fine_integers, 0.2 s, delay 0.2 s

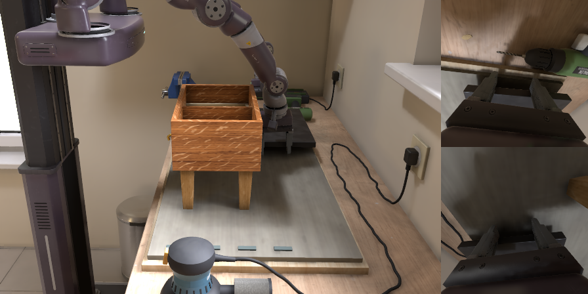R 549 -16 55, 7 17 -98, -100 0 -7, 70. L 548 351 56, 7 -17 -98, 100 0 7, 70. Base. Camera 393 -1267 589, -1 92 -39, 100 1 1
54936,-1626,5518,-21078,20928,1054,7026,54757,35095,5593,21040,20882,-1070,6967,0,0,0

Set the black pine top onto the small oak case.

54919,-772,5499,-21056,20909,1030,7026,54735,34323,5528,21039,20889,-1052,6967,6,6,2
